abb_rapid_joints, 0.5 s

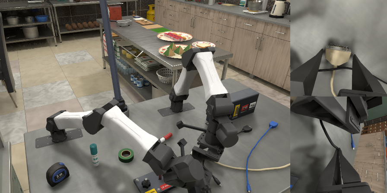R joints 33 68 44 21 50 74, 515 167 39, 12 84 -52, 32 46 83, 3. L joints 10 28 95 59 88 43, 390 207 13, -4 -3 -100, -55 84 0, 72. Camera 942 -262 679, -79 34 -50, 39 92 0
T_ROB_R: MoveAbsJ [33.2,67.8,44.1,20.8,50.3,73.9], vmax, fine, tool0;
T_ROB_R: g_MoveTo 3.0;
T_ROB_L: MoveAbsJ [9.6,27.9,95.1,59.2,87.8,42.8], vmax, fine, tool0;
T_ROB_L: g_MoveTo 72.0;

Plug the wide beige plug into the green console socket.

T_ROB_R: g_MoveTo 0.0;
T_ROB_L: MoveAbsJ [9.5,27.9,95.4,59.0,87.8,42.9], vmax, fine, tool0;
T_ROB_L: g_MoveTo 42.6;
